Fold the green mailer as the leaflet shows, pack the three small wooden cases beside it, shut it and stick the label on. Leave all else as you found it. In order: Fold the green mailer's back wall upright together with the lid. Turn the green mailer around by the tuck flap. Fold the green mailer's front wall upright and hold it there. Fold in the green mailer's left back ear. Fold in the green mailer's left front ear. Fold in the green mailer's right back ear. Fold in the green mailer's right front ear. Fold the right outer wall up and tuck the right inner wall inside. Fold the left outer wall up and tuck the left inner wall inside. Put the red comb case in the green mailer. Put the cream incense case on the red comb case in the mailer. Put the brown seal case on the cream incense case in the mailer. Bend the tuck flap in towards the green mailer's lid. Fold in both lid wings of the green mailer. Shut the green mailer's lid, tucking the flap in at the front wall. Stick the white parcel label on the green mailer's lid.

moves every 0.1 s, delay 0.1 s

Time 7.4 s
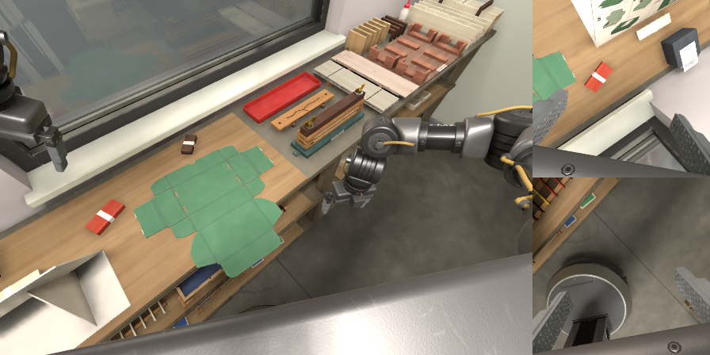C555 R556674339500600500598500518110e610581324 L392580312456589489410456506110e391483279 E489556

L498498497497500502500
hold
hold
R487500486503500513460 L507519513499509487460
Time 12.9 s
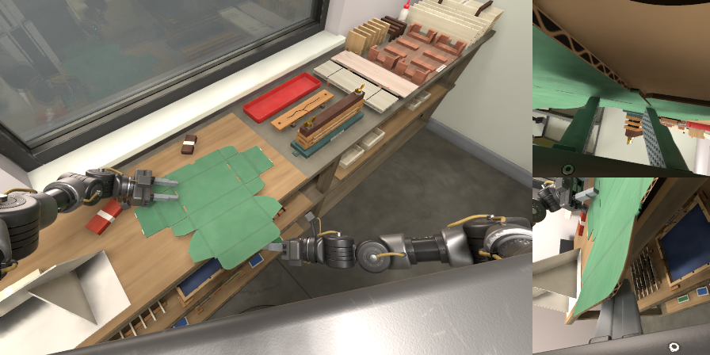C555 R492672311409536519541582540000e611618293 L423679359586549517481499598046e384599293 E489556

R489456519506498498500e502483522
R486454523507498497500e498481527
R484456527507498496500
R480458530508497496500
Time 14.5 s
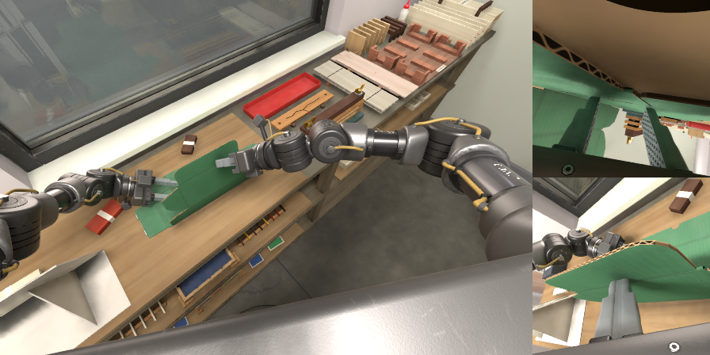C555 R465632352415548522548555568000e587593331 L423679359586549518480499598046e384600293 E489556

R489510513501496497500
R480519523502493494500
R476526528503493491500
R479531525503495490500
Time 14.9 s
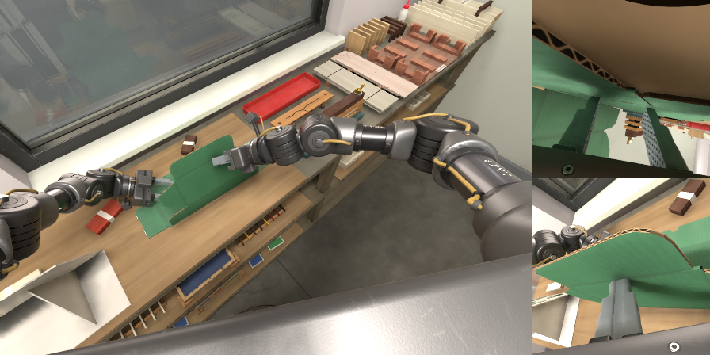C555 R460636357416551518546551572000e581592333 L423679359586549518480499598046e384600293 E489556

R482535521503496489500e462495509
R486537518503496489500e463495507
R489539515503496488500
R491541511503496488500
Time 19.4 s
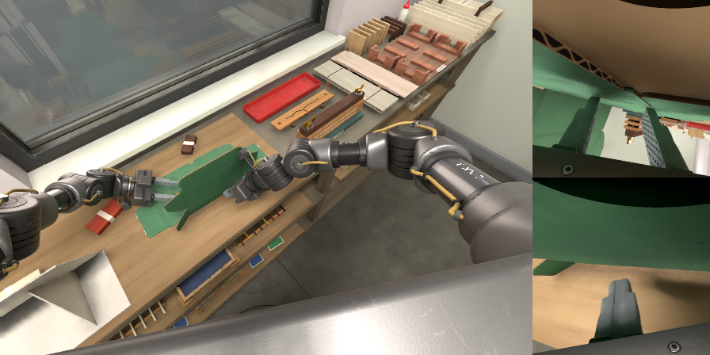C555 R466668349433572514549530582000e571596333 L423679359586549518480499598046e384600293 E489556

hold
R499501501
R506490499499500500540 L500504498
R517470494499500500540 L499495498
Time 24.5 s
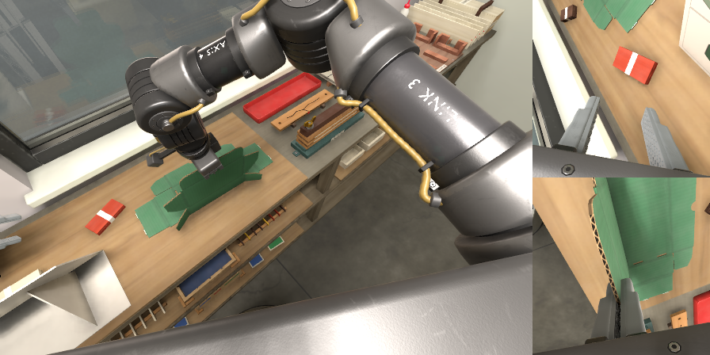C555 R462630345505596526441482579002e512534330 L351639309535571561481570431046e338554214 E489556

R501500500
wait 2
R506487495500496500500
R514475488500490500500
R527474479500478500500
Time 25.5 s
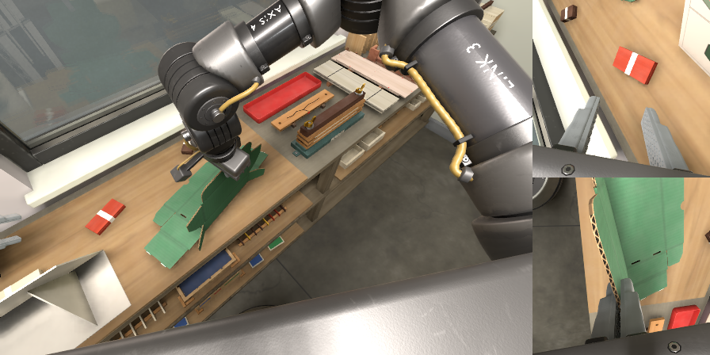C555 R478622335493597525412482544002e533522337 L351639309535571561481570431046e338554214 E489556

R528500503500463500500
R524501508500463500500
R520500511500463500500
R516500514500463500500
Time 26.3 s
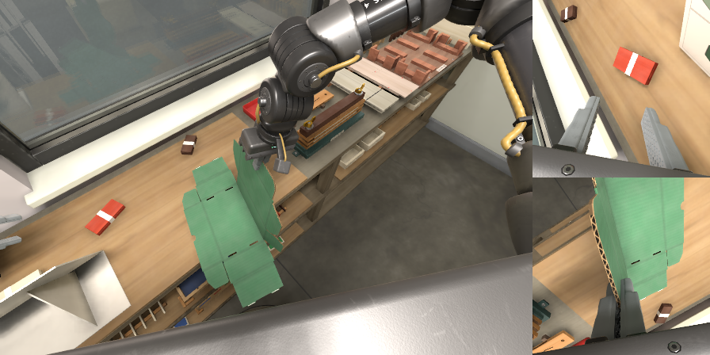C555 R492622343475597507417482447002e564525341 L351639309535571561481570431046e337554214 E489556

R496500521501463500500
R492499521501463501500
R490499521501463501500e478497499
R486499521501463501500
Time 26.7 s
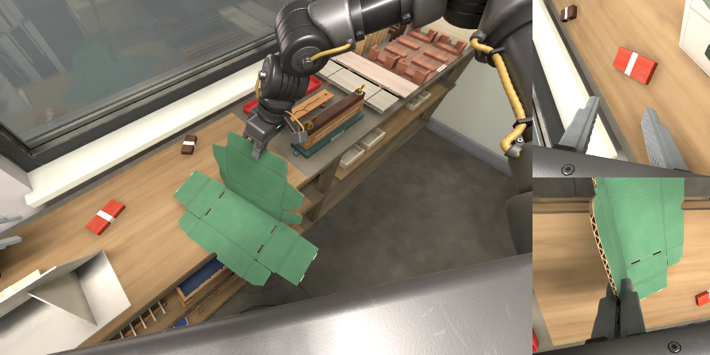C555 R491622350475597495448482417002e563525341 L351639309535571561481570431046e338554214 E489556

R485500522501462500500
R483501522501463500500
R483503525501463500500e450511496
R482508530500464500500e442524494
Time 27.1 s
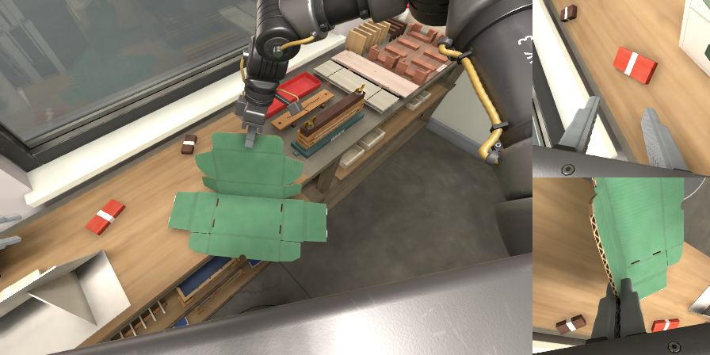C555 R484622360481597482502482402002e544525340 L351639309535571561481570431046e338554214 E489556

R483514533500466500500e436534490
R487519525501476501500e451534490
R493520513501488501500e473526493
R500515504501496500500
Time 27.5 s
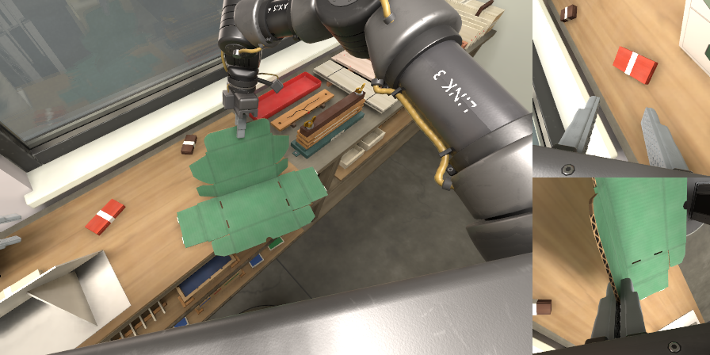C555 R479626370489596476539482410002e527535337 L351639309535571561481570431046e338554214 E489556

R502506501
hold
hold
hold
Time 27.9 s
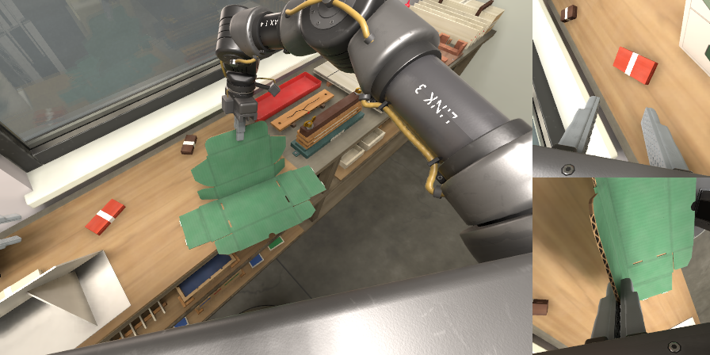C555 R478630371489596476542483411002e524539337 L351639309535571561481570431046e337554214 E489556

hold
R500501500500499499530
R501501499
hold
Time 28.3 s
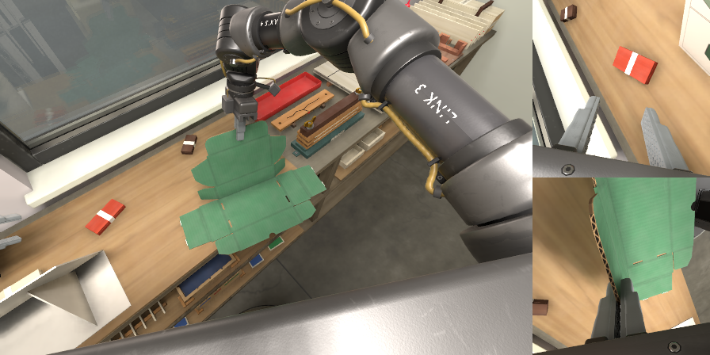C555 R478630371489596476542482411002e524539337 L351639309535571561481570431046e338554214 E489556

hold
hold
hold
R501496501
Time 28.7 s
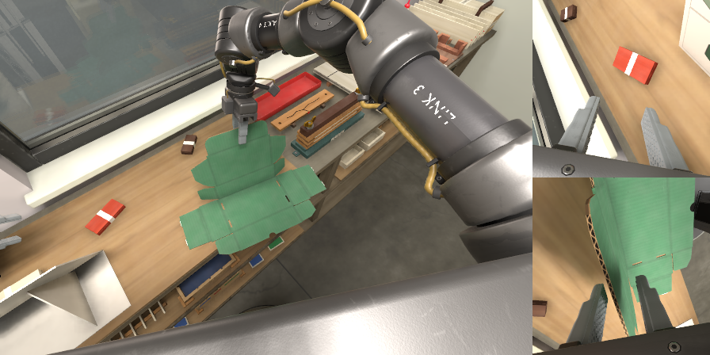C555 R478631371490597476543482411032e524539337 L351639309535571561481570431046e338554214 E489556

R502481505
R506466509500504500500
R514464507502518500500
R524474501504535499500
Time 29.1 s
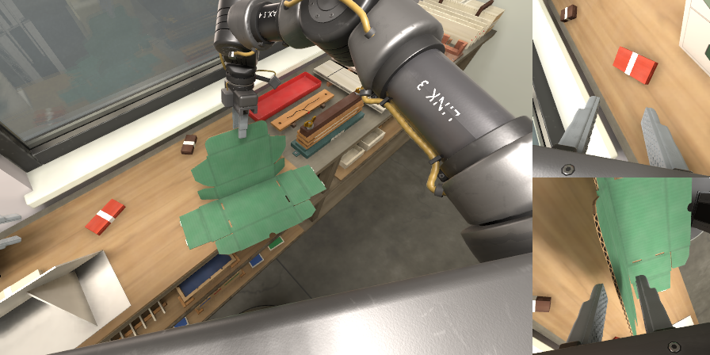C555 R480622373489597477539482410032e528532337 L351639309535571561481570431046e338554214 E489556

R532487496504548500500
R535496494504553503500
R535501493502556506500
R532501493500556508500e578514502
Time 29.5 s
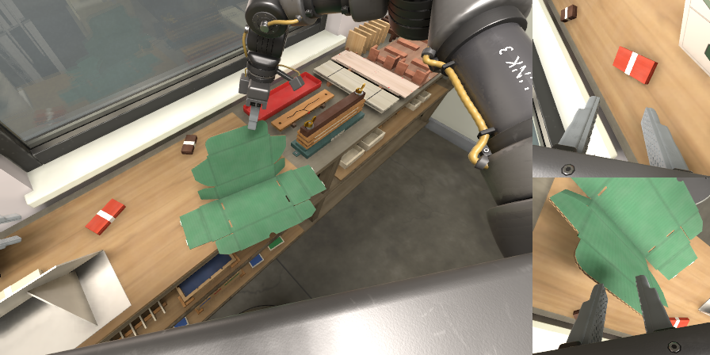C555 R491617372478597493477488404032e560531342 L351639309535571561481570431046e337554214 E489556

R532502492498556510500e572516496
R531502491496555513500
R532503491494554516500
R534503492493554519500
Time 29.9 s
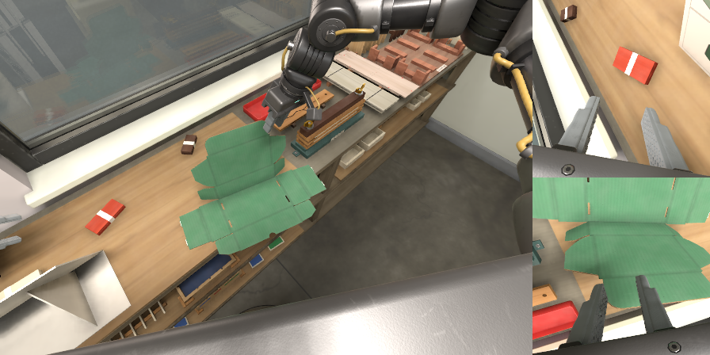C555 R504618369465593513419477446032e588539340 L351639309535571561481570431046e338554214 E489556

R534504492491552523500
R533505490489550525500e560528473
R531508488488547528500e559531467
R529513485488543531500e558537459
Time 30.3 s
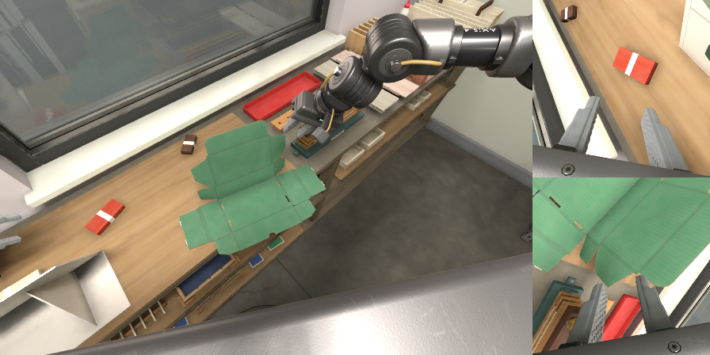C555 R517620365453582531416447513032e611550329 L351639309535571561481570431046e337554214 E489556

R525524479490534532500e556547452
R518532473494523530500e547549450
R510545466500511524500
R502552463507501520500
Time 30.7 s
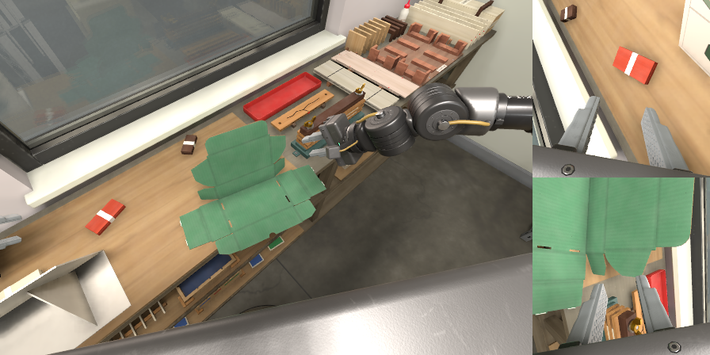C555 R526629356438564546457424549032e630569310 L351639309535571561481570431046e337554214 E489556

R498557461511496516500
R496559459513495515500
R495559459514495514500
R495559459515495514500
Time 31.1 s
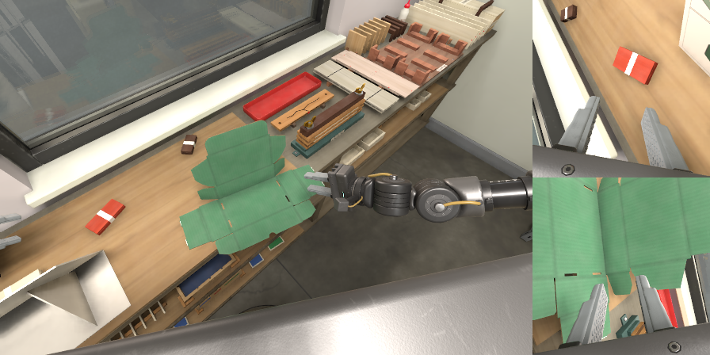C555 R526651341425543550474411538032e631592297 L351639309535571561481570431046e338554214 E489556

R494559459514496514500e473560475
R492558462513496513500
R483548477510497509500
R475539494506499506500
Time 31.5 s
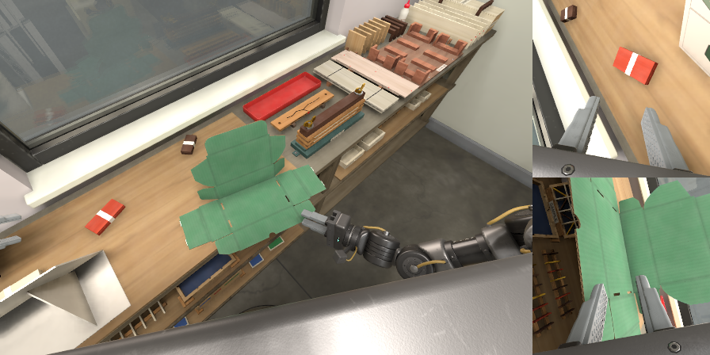C555 R523674326416519551489402519032e619615287 L351639309535571561481570431046e337554214 E489556

R471523509
R472511515
R473503518500500499500
R474500517
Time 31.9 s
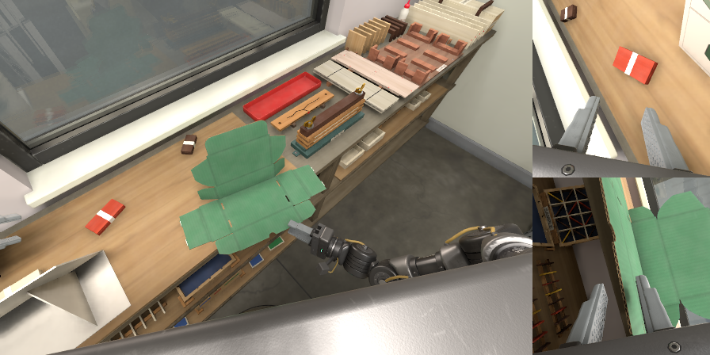C555 R514682328416514552493402516032e610622287 L351639309535571561481570431046e338554214 E489556

R483500511
R493500504
hold
hold
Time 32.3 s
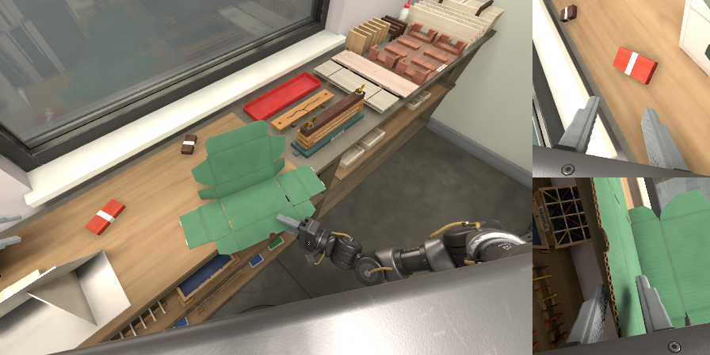C555 R506683333416515552492402516032e605624290 L351639309535571561481570431046e338554214 E489556

R501498500500500500468
R501496501
R501495501
R501495501
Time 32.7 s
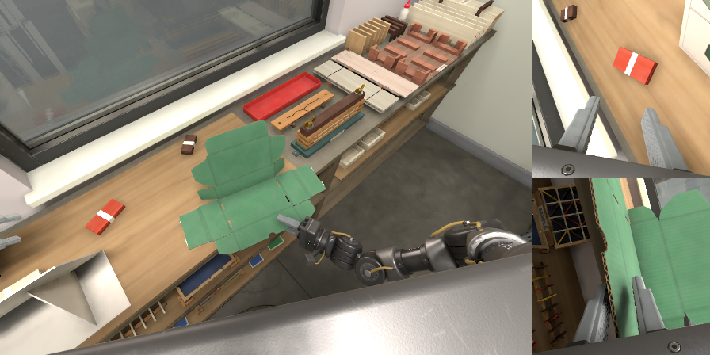C555 R507682333416515552492402516010e605623291 L351639309535571561481570431046e338554214 E489556

hold
R501500500
hold
hold
R500500501491499496500
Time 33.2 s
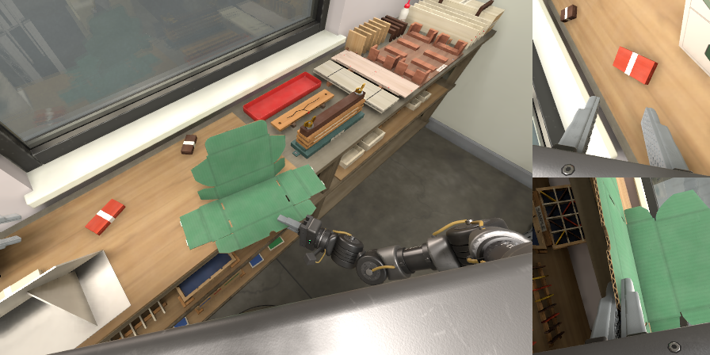C555 R507681333416514552493401515003e606623291 L351639309535571561481570431046e338554214 E489556

R500499501482499491500e514477521
R500498501476499489500
R499498501475500488500
R499499501475500488500
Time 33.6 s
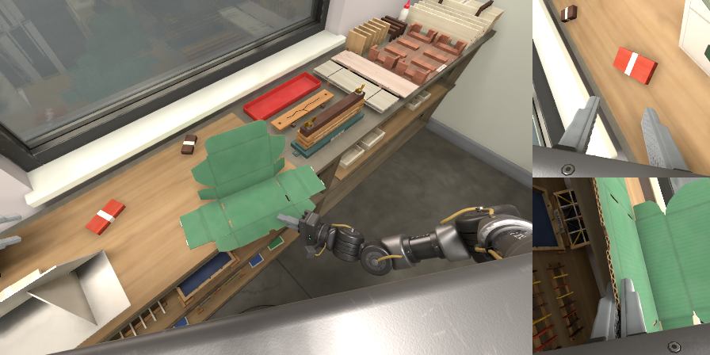C555 R507680334418534546483409537003e611613299 L351639309535571561481570431046e338554214 E489556

R499499501476499488500
R499499502476499489500
R499500502476499489500e493471533
R499500502475500489500
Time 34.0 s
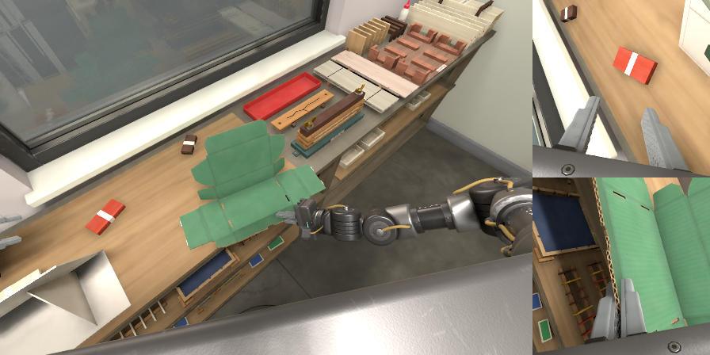C555 R506678335424555534472425560003e612605307 L351639309535571561481570431046e338554215 E489556

R499501502475499488500
R498501502475499489500
R498502503475500489500
R498502503475500489500
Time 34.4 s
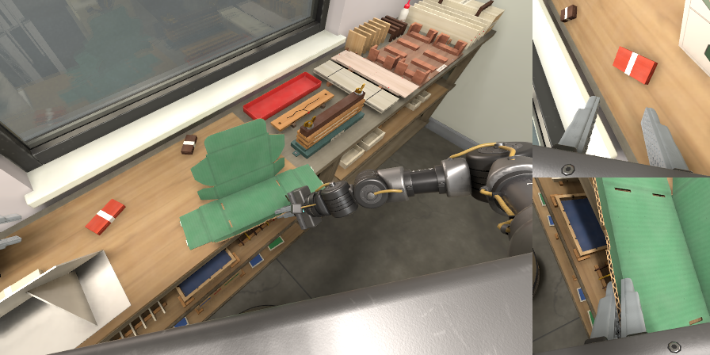C555 R506677336435575510461456581003e605593322 L351639309535571561481570431046e338554214 E489556

R498502503476500488500
R498502503476500488500
R496502503478501489500 L504501503499498498500
R488502502485505492500 L522507515491489489500
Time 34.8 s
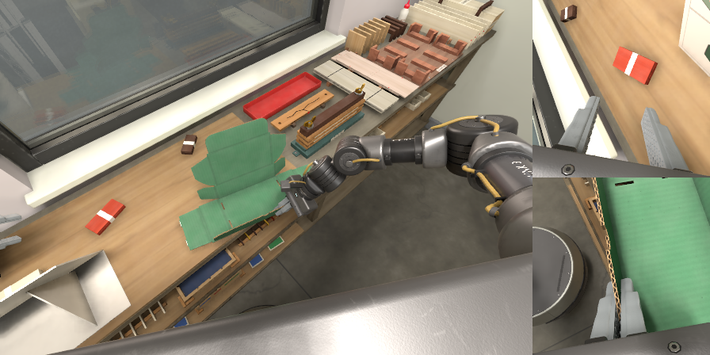C555 R505677337447583484457489590003e592588331 L351639309535571561481570431046e338554215 E489556

R479503501493509496500 L543513528483479478500
R473504499498511499500e483508502 L557516537477473472500
R472504499499511500500 L559517539475471471500
R471505498499511500500 L558517539475471473500e505519556
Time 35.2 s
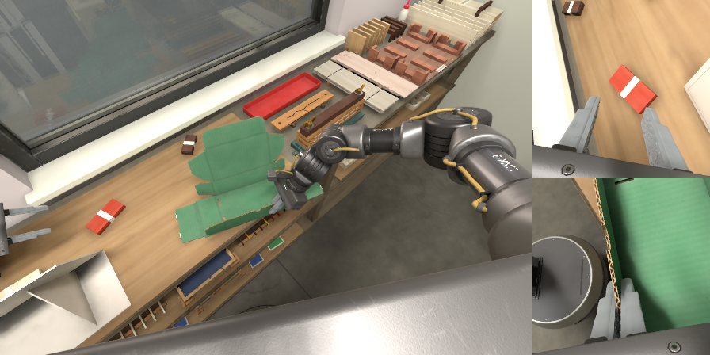C555 R498676338449584483468499595003e585589333 L368644320540574555521551416046e337561231 E489556

R471505498499511501500 L556518538474470474500
R473506498499510501500 L556517538473470475500
R477508498499508501500 L557517538472469475500
R486508498499505501500 L557517538472469477500
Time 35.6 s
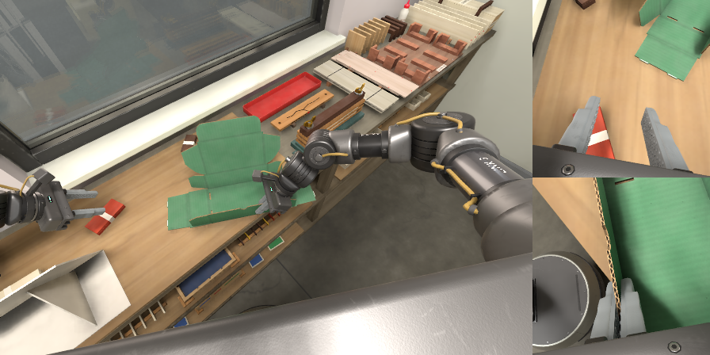C555 R488676338447585491482499598003e580592333 L390651335546577545565505424046e343569254 E489556

R493508498 L558518538471469478500
L557517538471469479500e533523555
L554516536472470481500e536521552
L535511524481480488500
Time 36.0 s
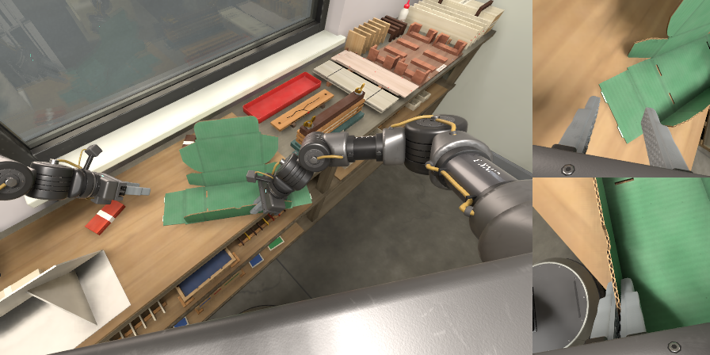C555 R486676338447585493484498599003e579593333 L410657348552578536583464458046e351577271 E489556

L513505510492492495500
hold
hold
hold
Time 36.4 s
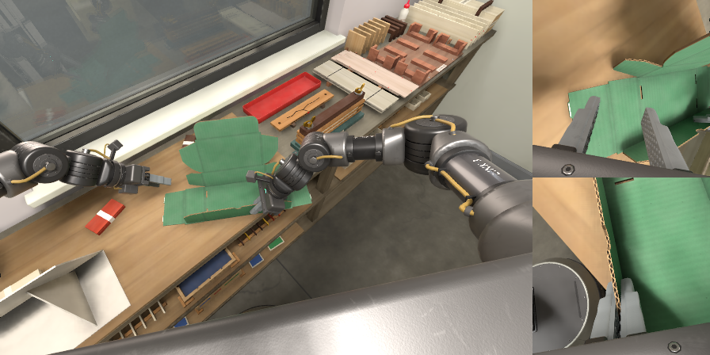C555 R486676338447585493484498599003e579593333 L420659354554578532584450480046e358581279 E489556

hold
hold
L499501502
L498502503
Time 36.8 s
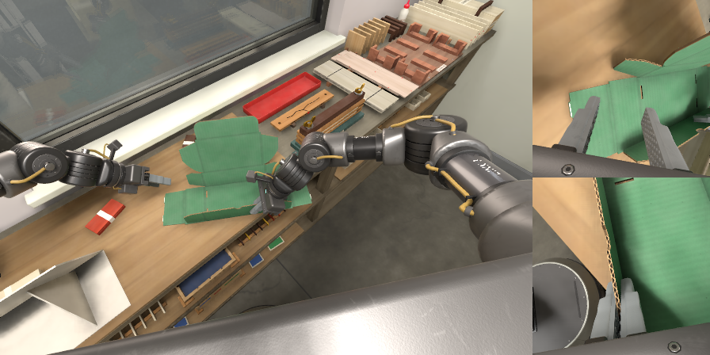C555 R486676338447585493484499599003e579593333 L420659354554578532584450480046e358581279 E489556

hold
L499501502
hold
hold
L503517520506499489460
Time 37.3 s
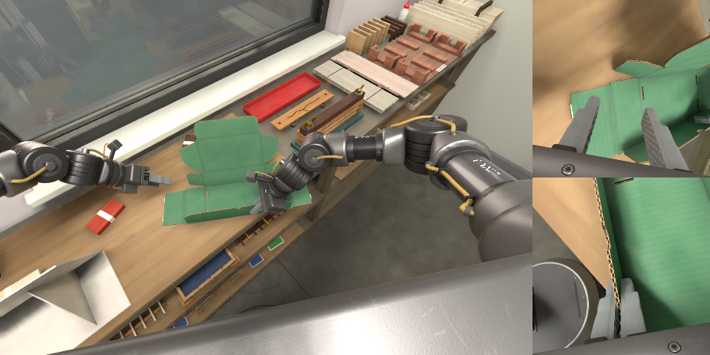C555 R486676338447585493484499599003e579593333 L419659354554578532584450480046e358581280 E489556

L506532538511499481460
L509539549510499484460
L513529551505500493468
L526519537502500498500
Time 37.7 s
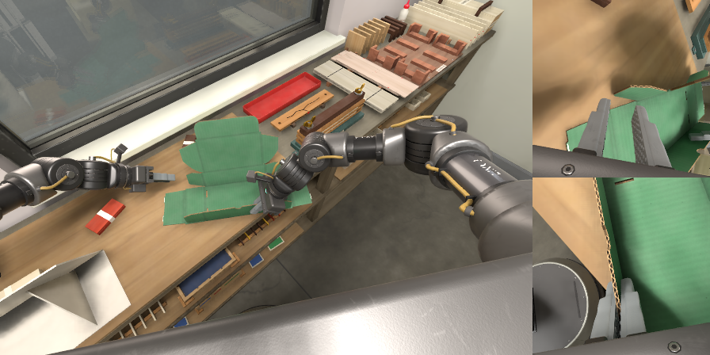C555 R486676338447585493484498599003e580593333 L422669365566564539575438475018e367592284 E489556

L533511517
L525506492
L511502475e480503480
L506502466499499502500e473500474
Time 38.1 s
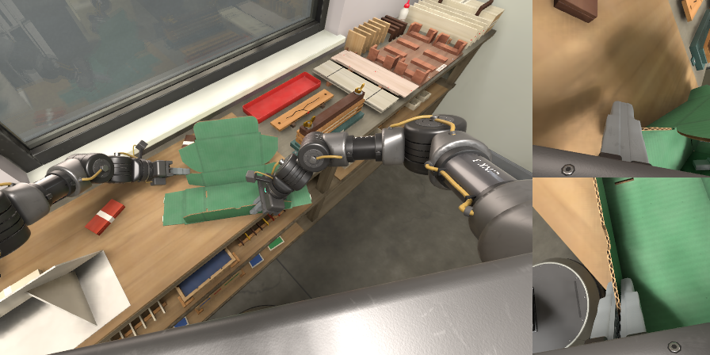C555 R486676338447584493484499599003e579593333 L432674372567562541574438474000e375597288 E489556

L510502466498498504500e477500476
L518502471496496508500e485499485
L524502476494494512500
L531504485494493512500
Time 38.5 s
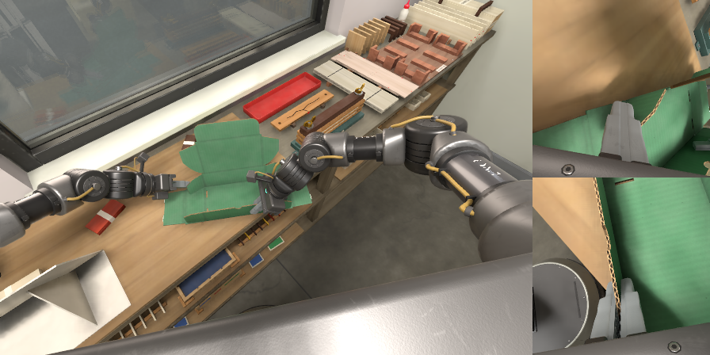C555 R486676338447584493484498599003e579593333 L437674359560569541579443479000e369596282 E489556

L534505494495492510500
L533507505497493507500
L530507513499494504500
L523506519
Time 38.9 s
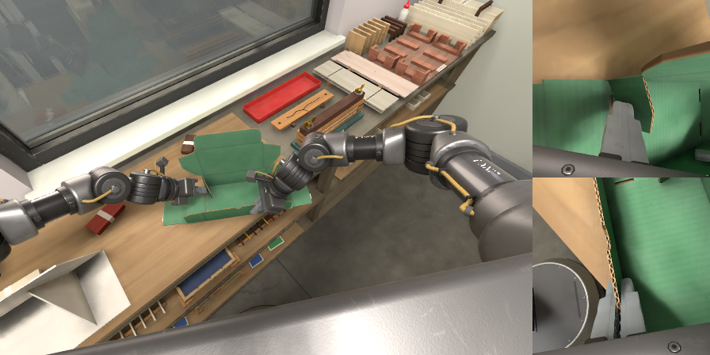C555 R486676338447584493484498599003e579593333 L450676357546578542588453491000e377599288 E489556

L515504520
L507502515
L501501506
R497508498498500501500 L493500491e490497494
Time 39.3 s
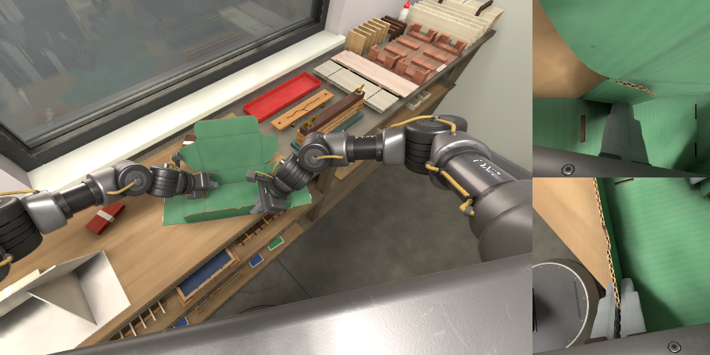C555 R486676338447584493485499599003e579593333 L455677363545578543588453492000e382600291 E489556

L486500481
L477500479500503499500
L472500484500506497500
L468498495502507494500
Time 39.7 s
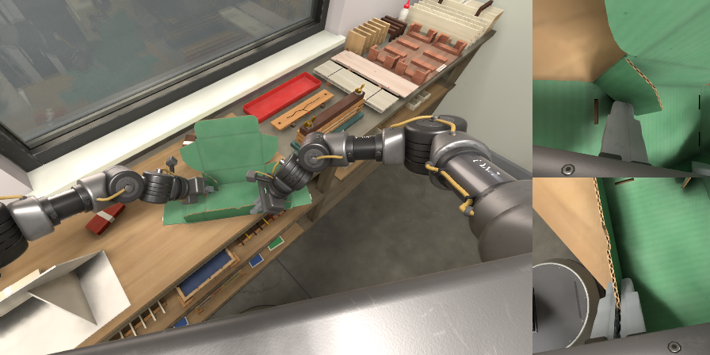C555 R486676338447584493485499599003e579593333 L451677357546578543588453491000e376599287 E489556

L469497502503507492500
L479498504
L491499503501502497500
hold
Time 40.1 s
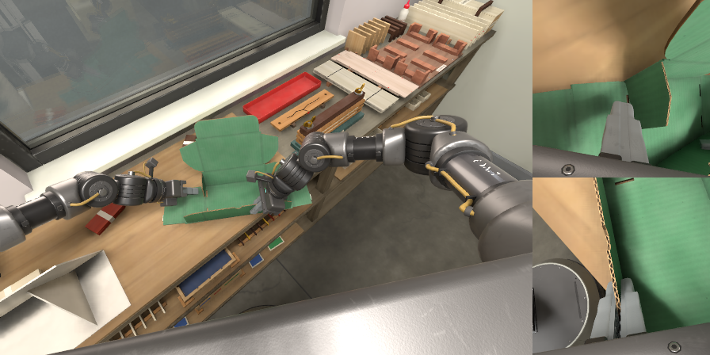C555 R486676338447584493485499599003e580593333 L440676356556572541582446482000e369597281 E489556

hold
hold
hold
hold
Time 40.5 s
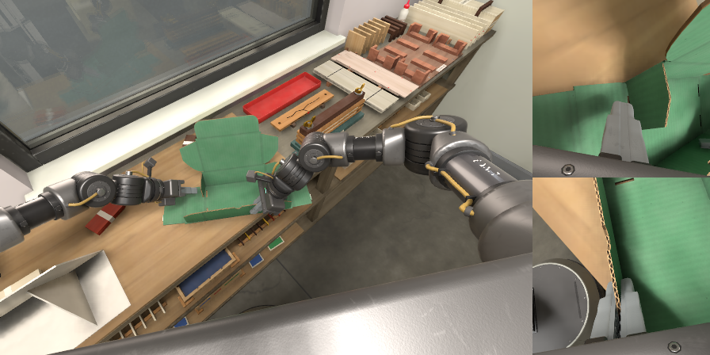C555 R486676338447584493485499599003e579593333 L439675356556572541582446482000e369597281 E489556

L501502500
hold
hold
hold
L489498480487499497500
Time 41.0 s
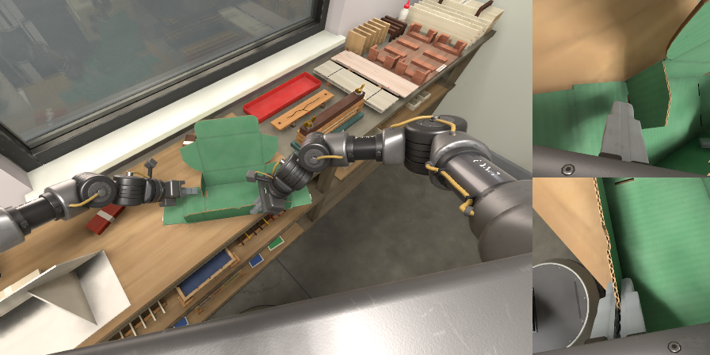C555 R486676338447584493485499599003e579593333 L440676356556572541582446482000e369598281 E489556

L480496459474498494500e484480497
L474494446467498493500
L477496443468498494500
L489497444477499496500
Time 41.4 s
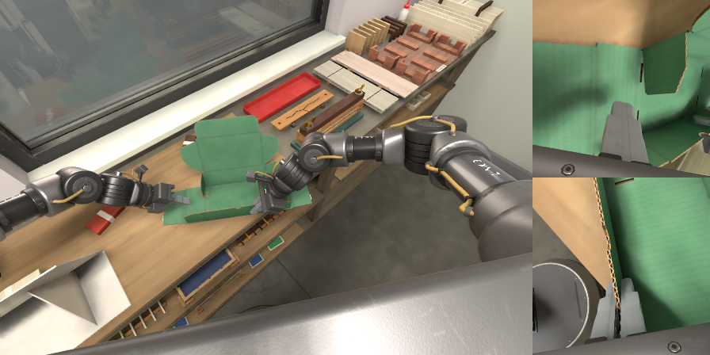C555 R486676338447584493485499599003e579593333 L433674340561577518578438503000e363591279 E489556

L503499451487500498500
L519502470
L527504492
L521503516499500500500
